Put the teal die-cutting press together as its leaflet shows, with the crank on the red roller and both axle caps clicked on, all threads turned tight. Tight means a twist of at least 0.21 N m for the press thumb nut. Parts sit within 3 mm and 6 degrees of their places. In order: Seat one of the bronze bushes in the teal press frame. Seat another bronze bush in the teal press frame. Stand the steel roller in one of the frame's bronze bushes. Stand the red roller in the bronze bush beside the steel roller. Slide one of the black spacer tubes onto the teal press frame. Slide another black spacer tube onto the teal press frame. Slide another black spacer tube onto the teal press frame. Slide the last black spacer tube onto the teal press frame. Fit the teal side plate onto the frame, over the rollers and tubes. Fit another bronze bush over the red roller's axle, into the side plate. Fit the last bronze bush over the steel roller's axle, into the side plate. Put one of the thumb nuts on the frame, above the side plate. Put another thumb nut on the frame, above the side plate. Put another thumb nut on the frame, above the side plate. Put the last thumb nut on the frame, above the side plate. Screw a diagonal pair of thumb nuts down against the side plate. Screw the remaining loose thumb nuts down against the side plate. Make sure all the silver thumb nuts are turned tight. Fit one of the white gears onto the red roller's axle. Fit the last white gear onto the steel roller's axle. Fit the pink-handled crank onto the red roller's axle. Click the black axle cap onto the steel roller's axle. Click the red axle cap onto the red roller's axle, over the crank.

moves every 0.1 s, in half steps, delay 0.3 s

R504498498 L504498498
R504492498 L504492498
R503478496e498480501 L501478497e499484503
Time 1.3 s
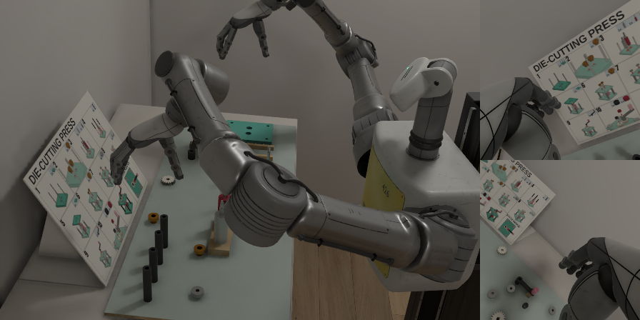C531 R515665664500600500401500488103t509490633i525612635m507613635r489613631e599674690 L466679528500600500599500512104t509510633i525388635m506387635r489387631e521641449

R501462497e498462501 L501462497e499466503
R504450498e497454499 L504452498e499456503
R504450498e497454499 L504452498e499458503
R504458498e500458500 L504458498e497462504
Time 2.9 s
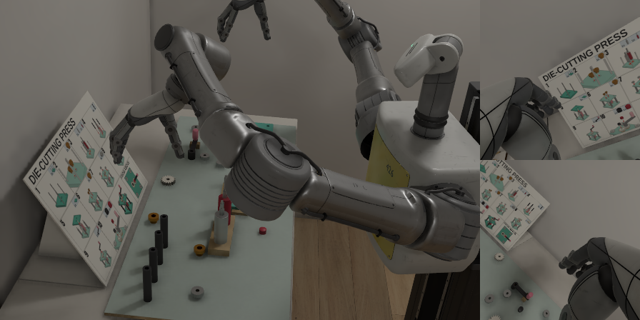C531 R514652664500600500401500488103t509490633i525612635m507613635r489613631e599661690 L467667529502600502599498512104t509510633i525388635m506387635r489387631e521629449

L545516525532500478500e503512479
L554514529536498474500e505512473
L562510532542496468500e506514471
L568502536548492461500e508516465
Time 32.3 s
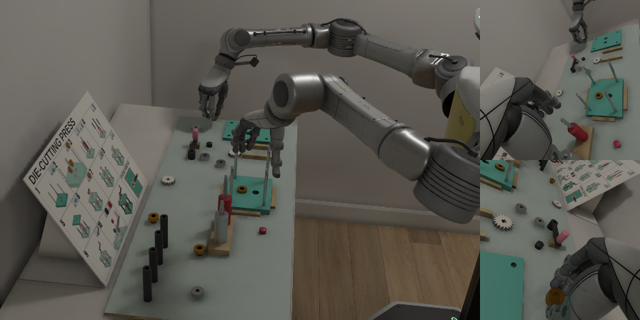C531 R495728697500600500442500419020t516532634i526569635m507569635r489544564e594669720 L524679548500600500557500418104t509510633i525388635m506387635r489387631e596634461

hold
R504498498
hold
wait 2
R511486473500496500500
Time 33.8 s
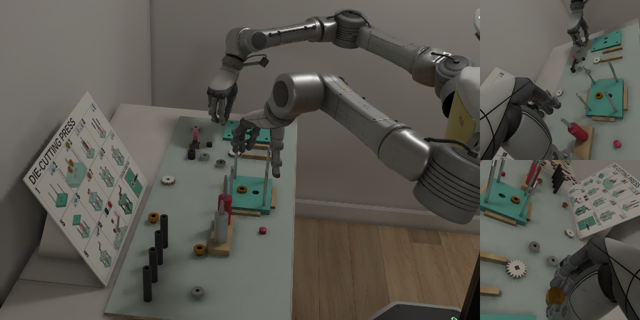C531 R504718669500600501450501413020t516533634i526569636m507569635r489547560e596661721 L524679548500600500557500418104t509510633i525388635m506387635r489387631e596635461

R531464409498490498500t500510497e480478476
R531464409498490498500t500509498i499494498m500497499
R532462411498490500500t500508498m500498499
R531464409498490500500t500507498
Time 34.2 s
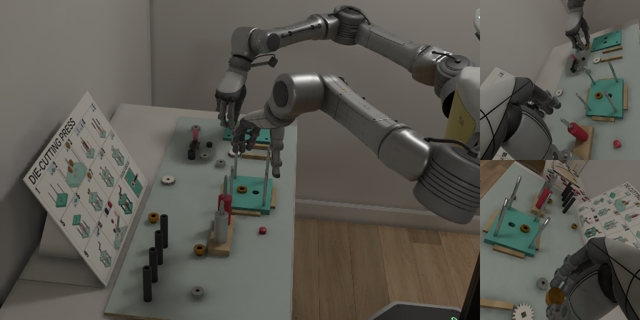C531 R510711650501600500457500410020t516533634i526569636m507569635r489547560e593657718 L524679548500600500557500418104t509510633i525388635m506387635r489387631e596635461

R531470409498490500500t500507498i499495499
R531480409500490500500t500508498e468486459
R530510415500490498500t500508499e468496459
R530540419498492498500t500508499
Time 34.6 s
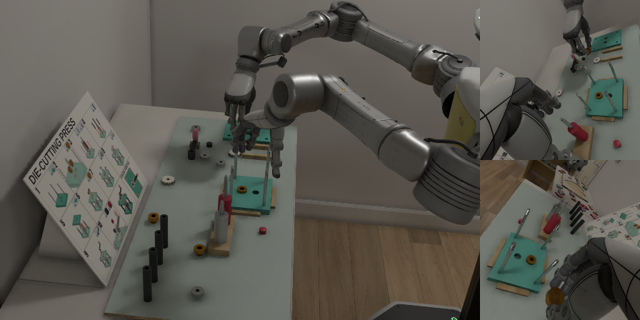C531 R516704630501600500464500407020t516532634i526569635m507569635r489547560e588653712 L524679548500600500557500418104t509510633i525388635m506387635r489387631e596635461

R529558423498492500500t500508498
R525564429498492500500t500508498
R521576446498494500500t500509497i499494498m500497499
R515582466498496500500t500510497i499493498
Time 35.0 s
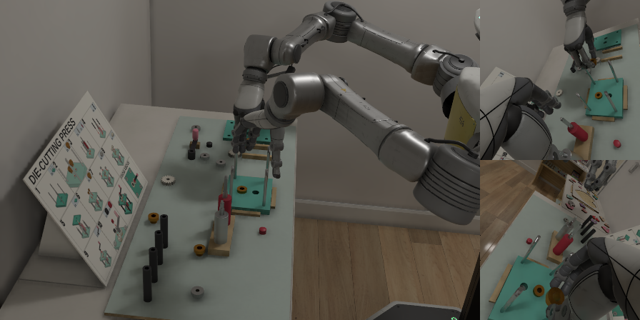C531 R522708612502600500470500405020t516533635i526569636m507569635r489547560e581655704 L524679548500600500557500418104t509510633i525388635m506387635r489387631e596635461

R509570485t500511497m500496499e489536487
R504548498t500511497e493526493
R502524502t500511497
Rt500509497i499494498m500497499
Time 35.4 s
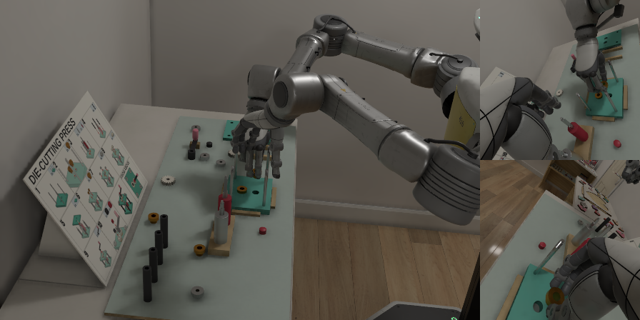C531 R526724601503600499474500403020t516533634i526569636m507569635r489547560e577663699 L524679548500600500557500418104t509510633i525388635m506387635r489387631e596635461

Rt500507498m500498499
Rt500507498
Rt500507498i499495499
Rt500508498
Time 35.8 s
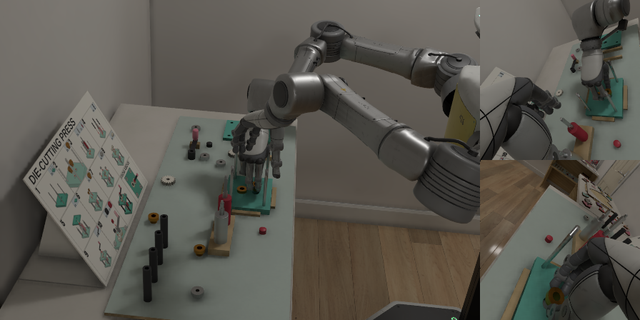C531 R526729601502600499474500404020t516533634i526569635m507569635r489547560e577665699 L524679548500600500557500418104t509510633i525388635m506387635r489387631e596634461

R502498504t500508498
Rt500508499
Rt500508499
Rt500508499
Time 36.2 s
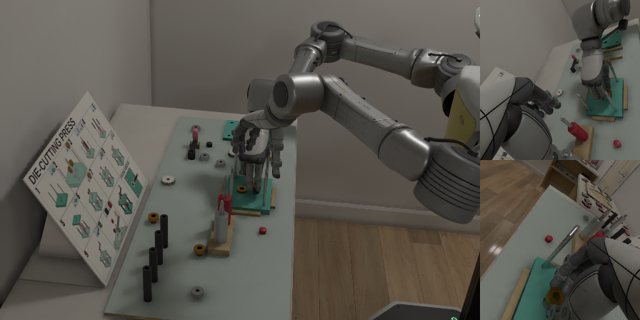C531 R526729601502600499474500404020t516533634i526569636m507569635r489547560e577665699 L524679548500600500557500418104t509510633i525388635m506387635r489387631e596634461

Rt500508498
hold
R502500502
R502506502502500500500
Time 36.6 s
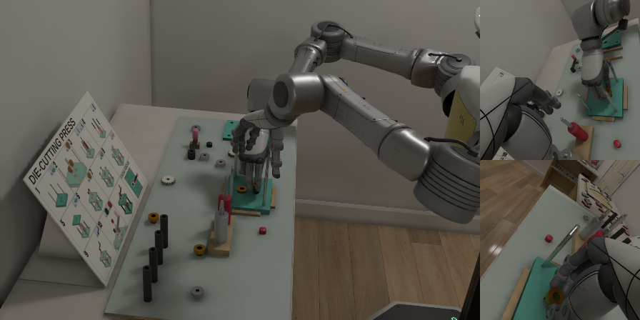C531 R526729601502600499474500404020t516533635i526569636m507569635r489547560e577665699 L524679548500600500557500418104t509510633i525388635m506387635r489387631e596634461

R502510500504500500500
R502514500
R502510502
R502504502
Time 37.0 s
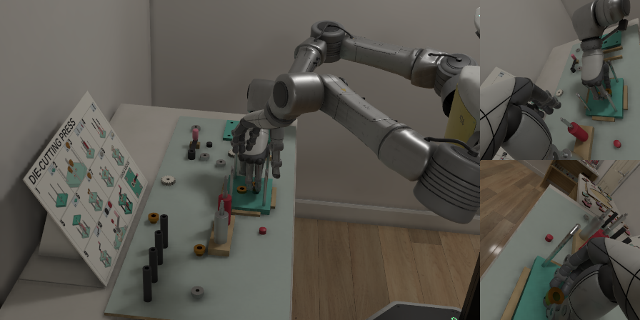C531 R526730601502600500474501404020t516533634i526569636m507569635r489547560e577666698 L524679548500600500557500418104t509510633i525388635m506387635r489387631e596634461

hold
R502498502
hold
hold
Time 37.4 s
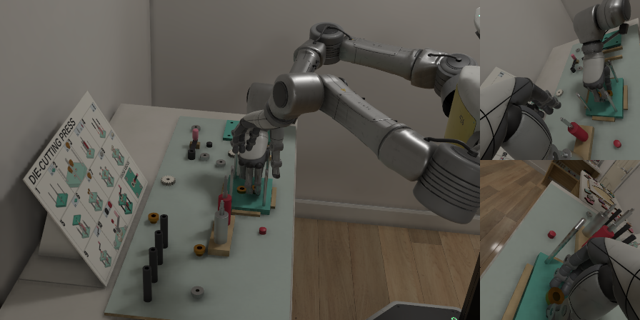C531 R526732601503600501474501404020t516533634i526569636m507569635r489547560e576666698 L524679548500600500557500418104t509510633i525388635m506387635r489387631e596634461

R502500502
R502502502t500504499i499497499m500499500
Rt500499500i500499500m500499500
Ri500501500m500501500
hold
Rt500499500i500501500m500501500
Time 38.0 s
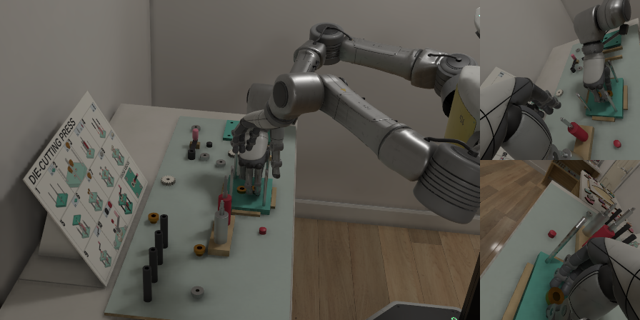C531 R526733601502600501474501404021t515532634i526570636m507569635r489547560e576667698 L524679548500600500557500418104t509510633i525388635m506387635r489387631e596634461

Ri500501500m500502500
Rt499497500i500503500m500503500
hold
Rm500501500r500498504
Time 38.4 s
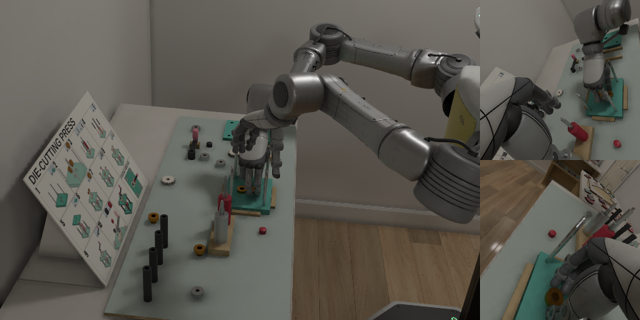C531 R526733601502600501474501404024t515531635i526571636m507571635r489547560e576667698 L524679548500600500557500418104t509510633i525388635m506387635r489387631e596634461

Ri499500500r500497507
R502496500r500498508
Rr500499506
R502496502r500500504
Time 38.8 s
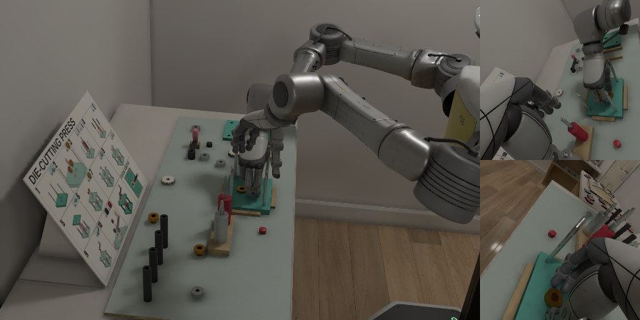C531 R526733601502600501474501404029t515528635i526574636m507573635r489545564e577667698 L524679548500600500557500418104t509510633i525388635m506387635r489387631e596634461

R502496502
R502484502
R502468502r500500501
R502466502
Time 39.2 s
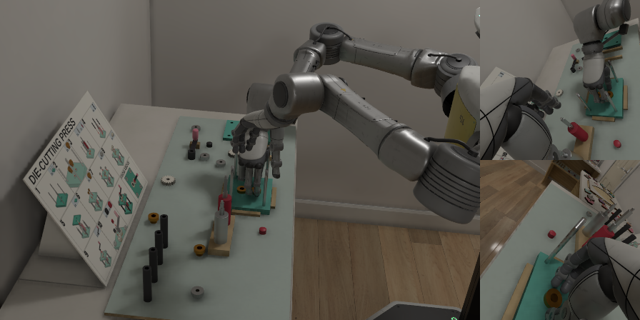C531 R525732601502600501474501404029t515528635i526573636m507573635r489544570e576667698 L524679548500600500557500418104t509510633i525388635m506387635r489387631e596634461

hold
R502494500
hold
hold
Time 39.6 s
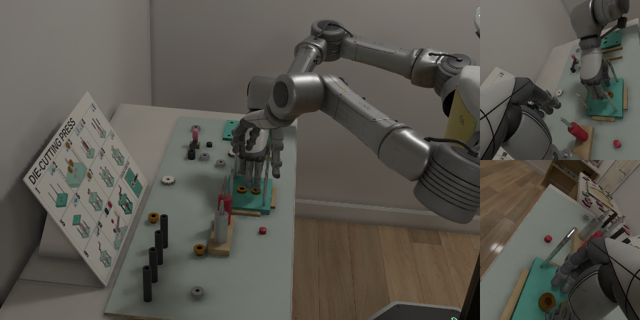C531 R526727601502600501474501404029t515528635i526573636m507573635r489544571e577664699 L524679548500600500557500418104t509510633i525388635m506387635r489387631e596634461

hold
Lr500509501
Lr499540495
Li501500500r500566467
Lr500555446
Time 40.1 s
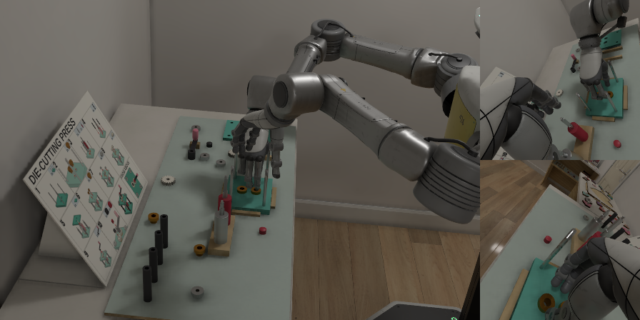C531 R525727601502600501474501404029t515528635i526573636m507573635r489544571e577664698 L524679548500600500557500418104t509510633i525388635m506387635r489389632e596634461

Lr502526452
Lr501505475
Lr501500491
Lr500500495
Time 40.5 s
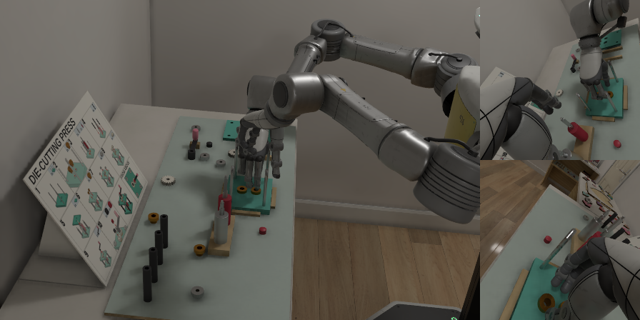C531 R525727601502600501474501404029t515528635i526573636m507573635r489544571e577664698 L524679548500600500557500418104t509510633i526388635m506387635r489457582e596634461

R502484502 L494506503t501495501i500504501m500504500
R502460502 L480520502t501491501i500508501m500507500
R503434506500502502500 L464536501t502489500i500510500m500510500
R505416514e511452507 L452550501t502490500i500510500m500510500
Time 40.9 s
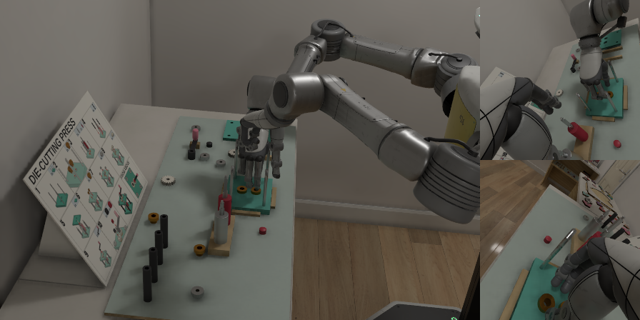C531 R525726601502600501474501404029t515528635i526573636m507573635r489544571e577663698 L524680548500600500557500418104t509509633i526389635m506388635r489457572e596634461

R507410527500506500500m500501500e520448518 L448558501t502491500i500509499m500511500
R510414545500512500500e529450529 L450564501t502490500i500510500m500511500
R512426565500518500500 L456568500t502490500i500510500m500511500
R514446581500522500500 L464572501t502489500i500511500m500511500
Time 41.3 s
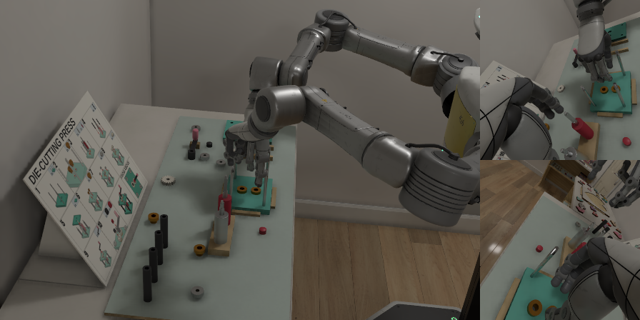C531 R526710604502600501471501404029t515528635i525573636m507573635r489544571e580654701 L514690548501600500557500418078t511495634i526402636m506401635r489457572e589640464

R515460591500524500500 L472566501t502490500i500511500m500511500
R515466595500526500500 L480552502t500498500i500501500m500501500
R517464593500526500500e566478556 L490532501t501488498i499506499m500506498r500499498e487512509
R517464593500524500500e565480550 L498512500t500501500i500503500m500502500r500500499
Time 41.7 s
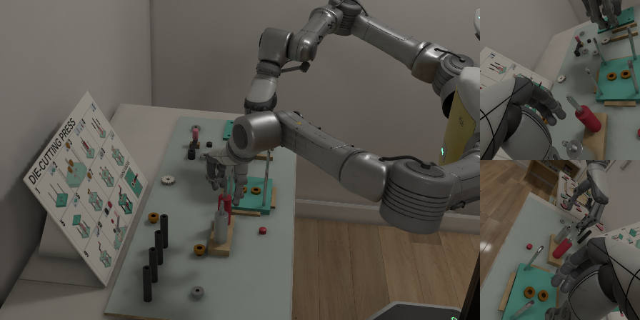C531 R528698620501600500457501410029t515528635i525573636m507574635r489544571e591647713 L505705548501600500557500418051t513482634i526416635m506415635r489457572e583647467

R517464593500524500500e565482544 Lt500498500m500504500
R515466593500526500500e566486542 L502498500t500493500i500504500m500503500
R514468583502524502500e559484532 Lt500500501i500501500m501500500r500500501
R513474569502520500500 Lt500497500i500502500m500502500
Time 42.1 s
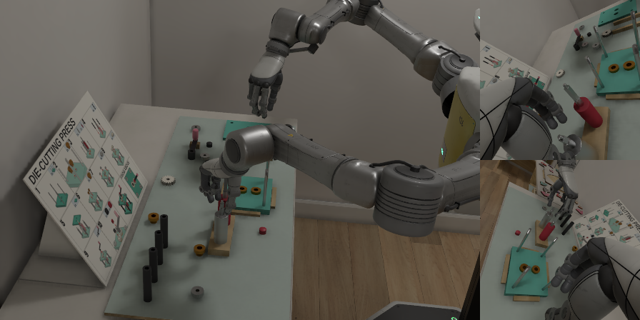C531 R531690640500600499441500420029t515528635i525573636m507574635r489544571e606642725 L504709548500600500557500418043t514479634i525420635m506419635r489457571e582648468

R508482545502512500500 Lt499504500i500498500m500499501
R504492520
hold
R502498498500500500500
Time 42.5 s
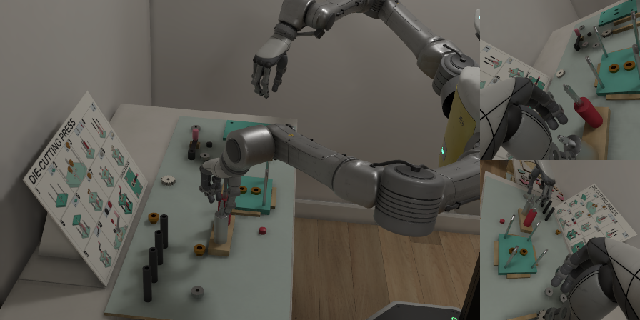C531 R534685655499600500430500429029t515528635i525573636m507574635r489544571e617640731 L504709548500600500557500418038t514476634i525422635m507421635r489457571e582648468

hold
hold
hold
R502498498 L502496502
hold
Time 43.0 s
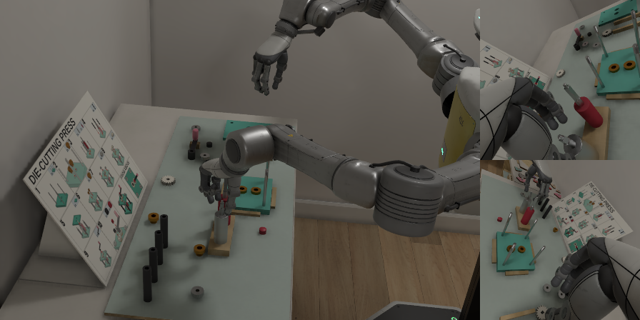C531 R534685655499600500429500429029t515528635i525573636m507574635r489544571e618640731 L504709548500600500557500418042t514478634i525420635m507420636r489457571e582648468

R504498498
hold
hold
L502524498
L500548498
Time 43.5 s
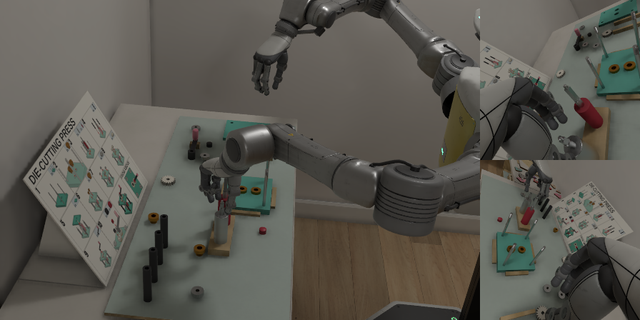C531 R534685655500600500429500429029t515528635i525573636m507574635r489544571e618640731 L503709548500600500557500418042t514478634i525420635m507420636r489457571e582648468

R500500500 L500550498
L502534498t500498500i500501500m500502500
L504518500t501495500i500505500m500506500
Lt501492500i500508500m500509500
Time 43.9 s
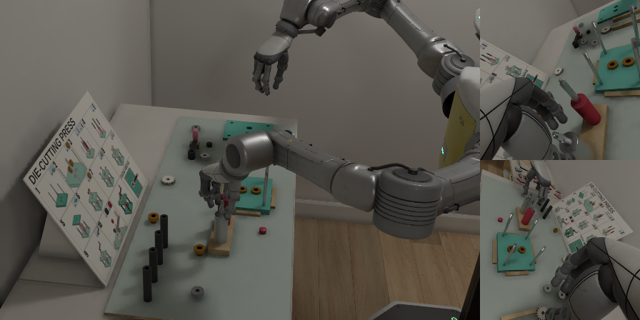C531 R534685655499600500429500429029t515528635i525573636m507574635r489544571e618640731 L503716548500600500557500418042t514478634i525420635m507420636r489457572e581651468

Lt502490500i500510500m500510499
Lt500502500m500506500
Li500502500m500505500
Lt501487497i499504499m500504498r500500499
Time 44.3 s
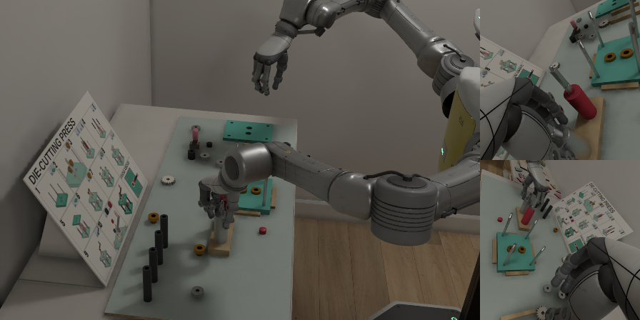C531 R534685655499600500429500429029t515528635i525573636m507574635r489544571e618640731 L503719548500600500557500418031t515473634i525426635m507427636r489457572e581653468

L502496500t503473493i499510496m500510495r500500497
L502490500t504464488i498515495m499514493
L502480502t503467488i498516494m499515493r500500497
L502468502t503467488i497518494m499517493r500500497
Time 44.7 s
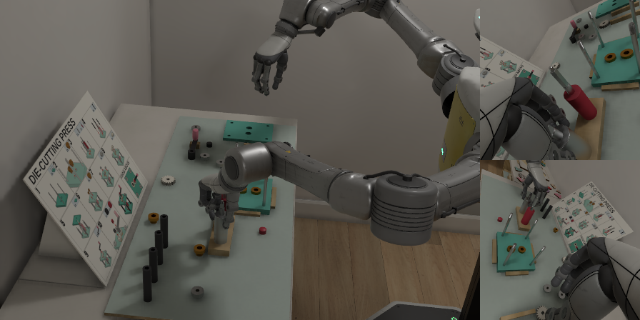C531 R533685655499600500429500429029t515528635i525573636m507574635r489544571e618640731 L503719548500600500557500418026t515473634i525430635m507432635r489457571e581653468

L502462500t503468488r500500497
L502460500t503468488r500500497
L502472500t503468488m500516493r500499497
Lt503468488m500515493r500499497
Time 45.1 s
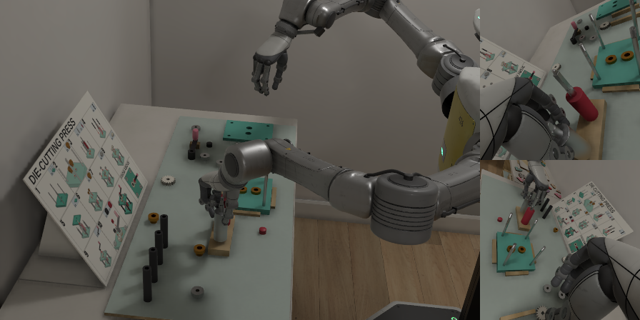C531 R533685655500600500429500429029t515528635i525573636m507574635r489544571e618640731 L503716548500600500557500418023t515470634i526430635m506432635r489457567e581651468

Lt502469488i498517494r500499497
Lt502469489
L504490502t502470489i498516494m500514493r500499498
L507466509t502471490i497516495e497482508
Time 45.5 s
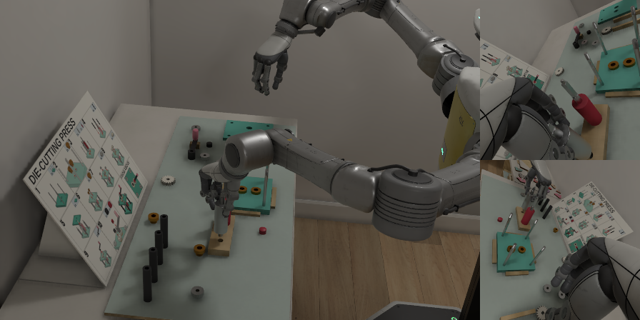C531 R534685655499600500429500429029t515528635i525573636m507574635r489544571e618640731 L503712548500600500557500418023t515471634i526430635m506432635r489456563e581650468

L510438519498498500500t502471490m500514494r500498499
L515416529t502471490i497515495
L517406534500498500500t502472490m499513494
L518398536500496500500t502472490
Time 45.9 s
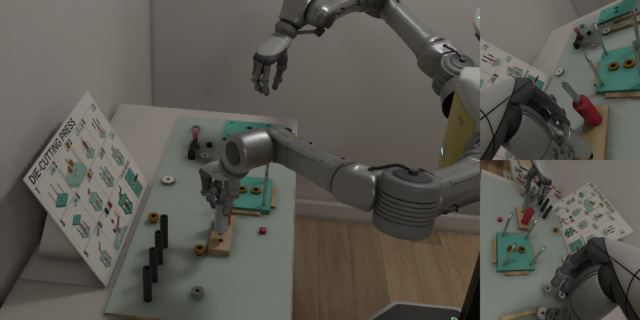C531 R533685655500600500429500429029t515528635i525573636m507574635r489544571e618639731 L504708549500600500557500418023t515471634i527431635m507432635r489455561e582646468

L520404540500496500500t502473491m499513494e494458525
L525428556500496500500t501473491i497515495e491462529
L533460571500494500500t501473491e481476534
L536502577500492500500t501473491e475492535
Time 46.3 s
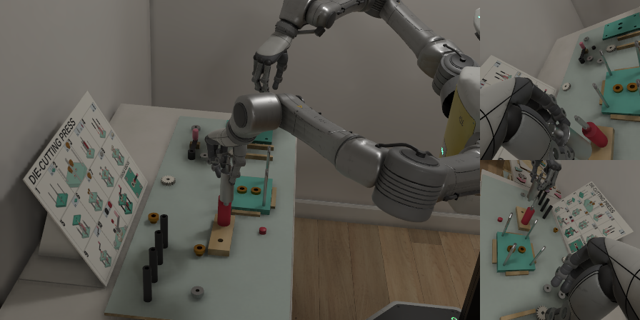C531 R534685655500600500429500429029t515528635i525573636m507574635r489544571e618639731 L507689556500600500559500419023t515471634i526431635m507432635r489453560e582638472

L536536577500492500500t501473491e471506533
L535556575502492500500t501473491e465516536
L535560575502494500500t501473491e462520540
L535560575502494500500t501473491e460526544
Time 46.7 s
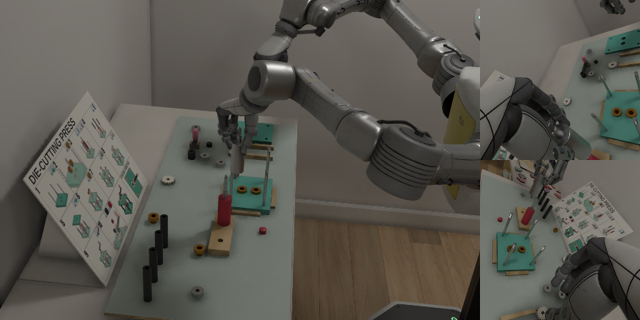C531 R534685655500600500429500429029t515528635i525573636m507574635r489544571e618640731 L513684571500600499563499422023t515471634i526430635m507432635r489453560e577635478

L535558575502494502500t501473491e458532548
L535558575500494502500t501473491e457538552
L533558569500494500500t501473491e459540554
L525550548502496500500t501473491e470538541
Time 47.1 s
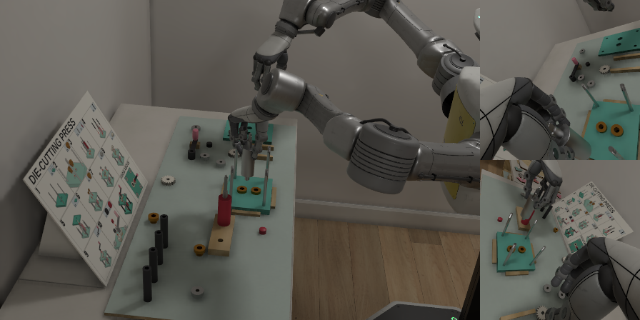C531 R534685655500600500429500429029t515528635i525573636m507574635r489544571e618640731 L520698587501600500567500426023t515471634i526431635m507432635r489453560e569640487

L514534525t501473491m500512495e482530522
L507514507t501473491e491518511
Lt501473491e496508504
L502496498t501473491
